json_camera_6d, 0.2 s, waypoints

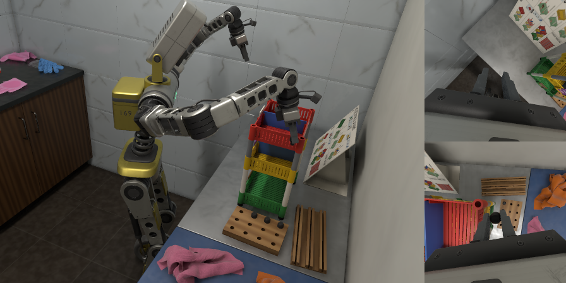R 268 -14 1118, 26 83 49, -7 52 -85, 22. L 158 -400 1624, 34 76 55, 16 53 -83, 30. Base. Camera 936, 9 -85 -52
{"right": {"position": [0.268, -0.014, 1.118], "rotation": [0.964, -0.182, -0.195, -0.074, 0.519, -0.851], "gripper": 0.022}, "left": {"position": [0.158, -0.400, 1.624], "rotation": [0.928, -0.370, -0.053, 0.163, 0.529, -0.833], "gripper": 0.030}, "base": [0.000, 0.000, 0.000]}

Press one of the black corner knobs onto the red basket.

{"right": {"position": [0.296, -0.053, 1.116], "rotation": [0.959, -0.175, -0.221, -0.104, 0.511, -0.853], "gripper": 0.012}, "left": {"position": [0.158, -0.399, 1.624], "rotation": [0.928, -0.369, -0.052, 0.163, 0.528, -0.833], "gripper": 0.030}, "base": [0.000, 0.000, 0.000]}
